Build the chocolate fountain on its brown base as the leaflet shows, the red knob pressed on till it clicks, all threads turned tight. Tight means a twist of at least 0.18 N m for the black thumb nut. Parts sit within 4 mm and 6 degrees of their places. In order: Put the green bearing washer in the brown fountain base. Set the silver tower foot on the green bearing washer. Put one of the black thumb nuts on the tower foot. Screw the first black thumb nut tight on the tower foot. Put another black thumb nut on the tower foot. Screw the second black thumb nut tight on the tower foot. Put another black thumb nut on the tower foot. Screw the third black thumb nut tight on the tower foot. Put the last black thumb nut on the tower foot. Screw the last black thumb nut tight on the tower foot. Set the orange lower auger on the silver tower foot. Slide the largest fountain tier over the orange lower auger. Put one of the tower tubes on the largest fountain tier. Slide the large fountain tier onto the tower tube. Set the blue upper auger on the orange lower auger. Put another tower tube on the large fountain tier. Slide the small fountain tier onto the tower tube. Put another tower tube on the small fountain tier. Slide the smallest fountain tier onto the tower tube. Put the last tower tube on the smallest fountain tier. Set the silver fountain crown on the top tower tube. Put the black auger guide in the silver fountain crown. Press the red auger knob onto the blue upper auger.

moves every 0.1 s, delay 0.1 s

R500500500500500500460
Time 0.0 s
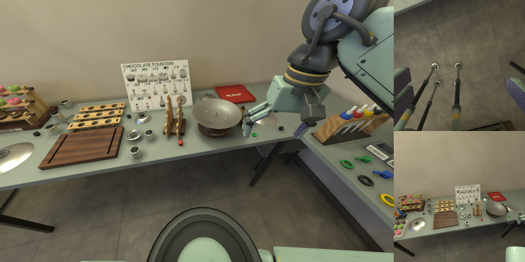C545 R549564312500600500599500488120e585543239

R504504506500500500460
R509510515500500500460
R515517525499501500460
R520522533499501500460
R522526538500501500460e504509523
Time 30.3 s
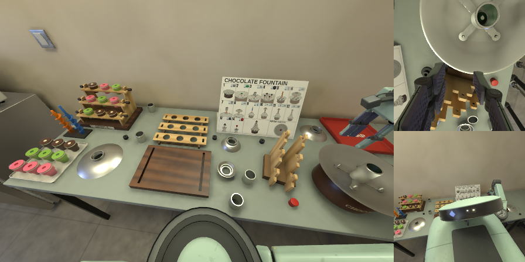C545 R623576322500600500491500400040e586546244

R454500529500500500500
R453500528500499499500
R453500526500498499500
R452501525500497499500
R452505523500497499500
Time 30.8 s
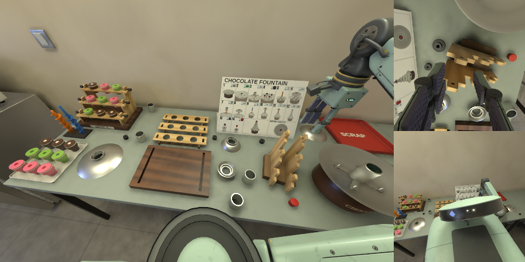C545 R600576336502600500492500400040e585543251

R452508522500497499500
R452511521500498499500
R453514521500498499500
R454518520
R456523520501499501500
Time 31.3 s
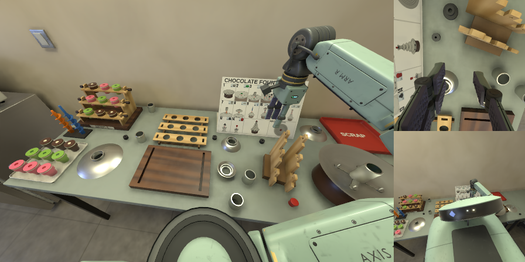C545 R571582349506600499498500400040e584542261

R458526519
R459528519
R460530520500501502500e495507527
R461532519
R461534519501501502500
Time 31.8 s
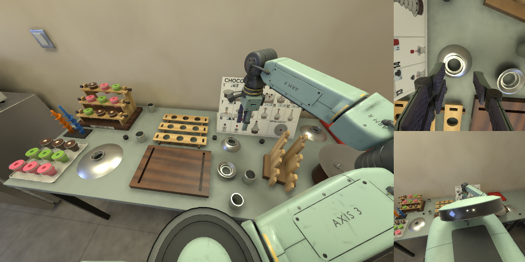C545 R550595358504600500497500400040e582545275

R463533519501501502500
R464533518500501502500
R467531517500501502500
R471527515
R479519511501501501500
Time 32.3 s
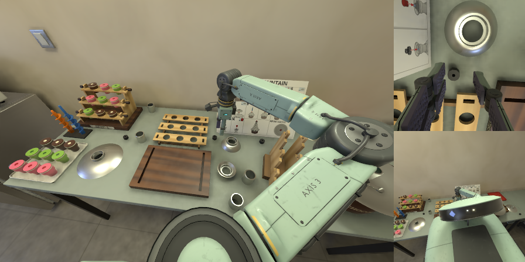C545 R528615369501600499495499400040e577552292

R487512506
hold
hold
hold
hold
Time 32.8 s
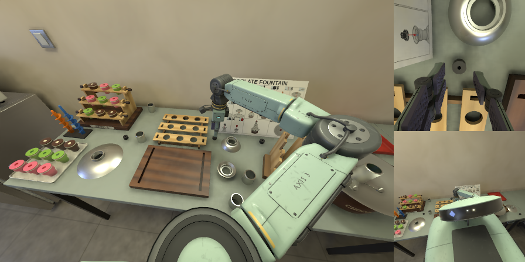C545 R523620371501600500494500400040e574555297

hold
R501500500
hold
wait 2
R500508500
R500516501
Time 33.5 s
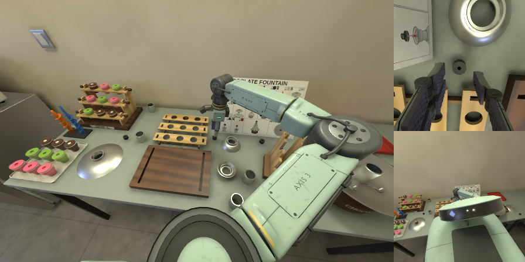C545 R524620371500600500494500400040e575555297

R500520501
R500518500
R500515500
R500510500
R500506500
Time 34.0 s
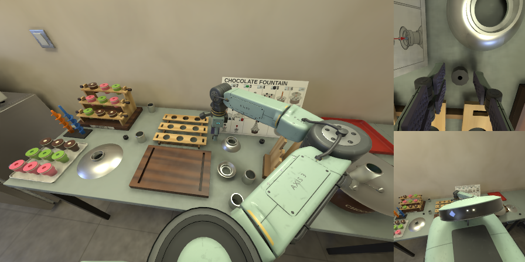C545 R524629371500600500494500400040e575559298

hold
hold
R500500500500500500476
hold
hold
hold
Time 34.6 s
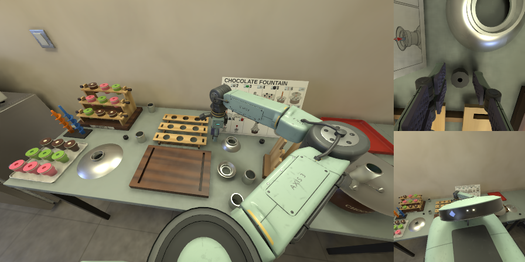C545 R524630371500600500494500400035e575560298

hold
hold
hold
hold
hold
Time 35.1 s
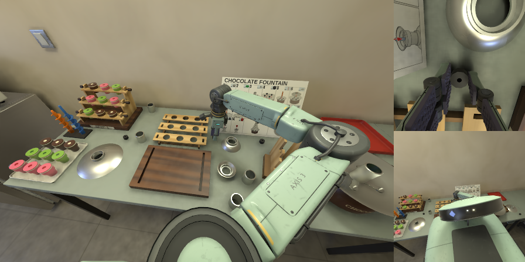C545 R524630371500600500494500400023e575560298

R500500500500500500490
hold
hold
hold
hold
R500489500
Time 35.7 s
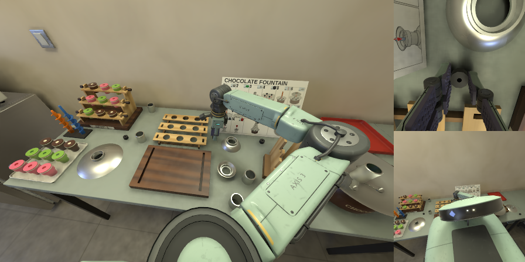C545 R524630371500600500494500400023e575560298

R501478500500499500500
R508471500500497501500
R517468500500496501500
R529466499500495500500
R537467498500494500500
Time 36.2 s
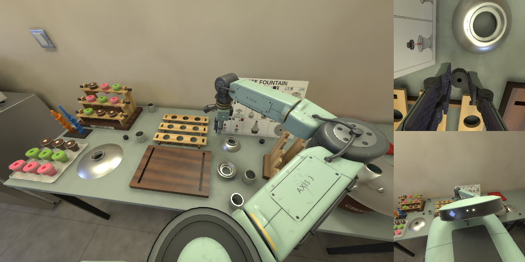C545 R529617371499600500499500400023e576555295

R541471497500494500500
R544472496500494500500
R545474494500494500500
R544475492499494500500
R544475490499494499500
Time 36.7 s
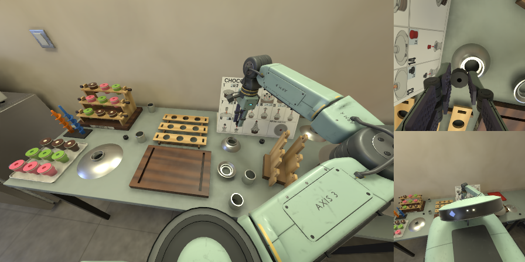C545 R552601369499600501511501401023e580551284

R544475488500494499500
R543475486500494499500
R543476484500494499500
R543476482500494499500
R543478481500494500500
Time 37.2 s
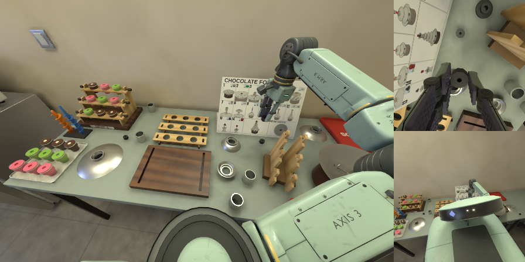C545 R576587362499600500522501403023e583547275

R544480479500493499500
R543483477500492499500
R543487474499492499500
R544492473499491499500
R543500472500490499500
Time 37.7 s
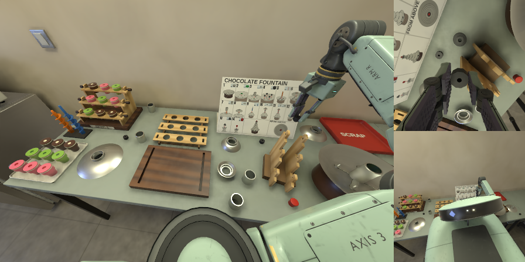C545 R600578349500600500536500407023e584546266

R542507471500489500500
R540515470500488500500
R538521471500488500500
R535527472500489499500
R531529474500490499500
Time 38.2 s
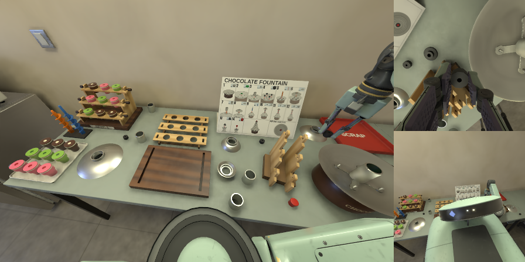C545 R622585333499600501555501416023e588551255

R528531475499491500500
R525529479500492500500
R519523484500494500500
R513516488500497500500
R507507494500499499500
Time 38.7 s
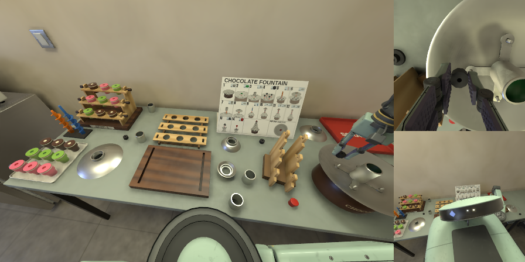C545 R635600322499600500567501425023e590559247

R502502498
hold
hold
R499501497
R499503493
R500504491
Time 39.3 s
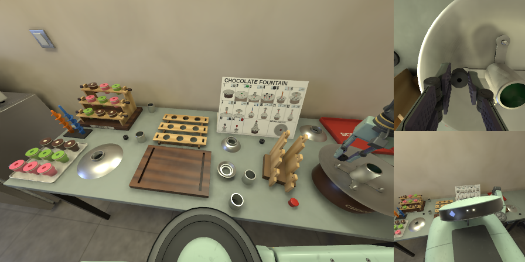C545 R636601321500600500567500426023e591560245

R500504491
R500504495
R500504499
R500505500
R500505500
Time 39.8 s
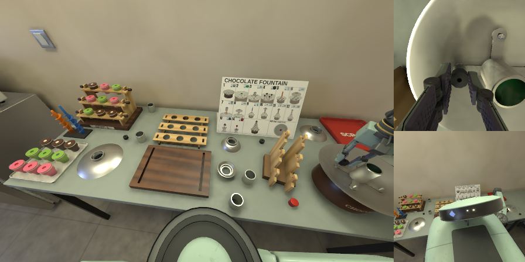C545 R636603317500600500567500426023e591562241

R500506500
R500508500
hold
hold
R499501500500511500500
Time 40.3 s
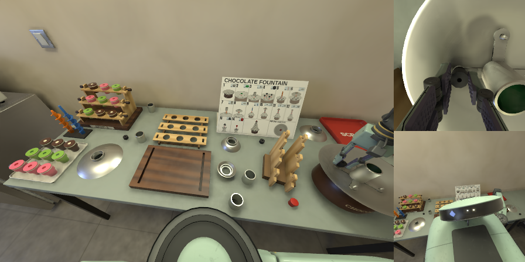C545 R636606317500600500567500426023e591563241

R499500500499524500500
R499500500499536500500
R499500500500546500500
R499500500500551500500
R499500500500552500500
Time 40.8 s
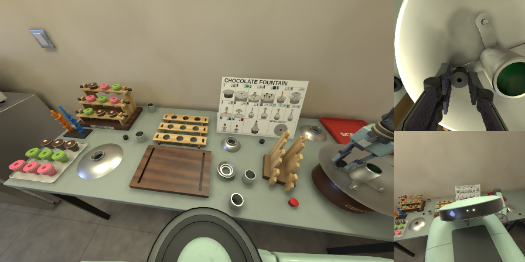C545 R636606317500600500532500405023e591562241

R499500501500552500500
R499500501500551500500
R499500501500551500500
R499500501500551501500
R499500501500551500500
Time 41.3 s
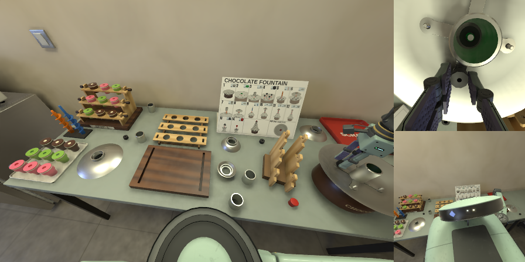C545 R636606317500600500433500426023e590560241

R499500501500545500510
R499500501500519500508
R499500501500488500500
R500500500500465500500
R500499500500452500500
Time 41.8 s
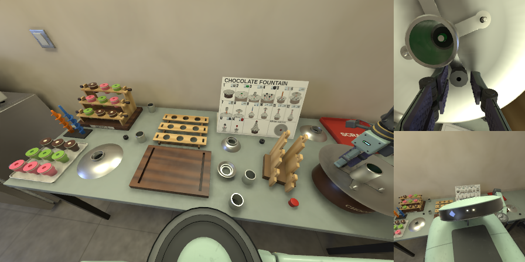C545 R636606317500600500406500465031e590559240

R500498500500448500500
R500496500500447500500
R500495500500446500500
R499496501500447500500
R499498501500446500500
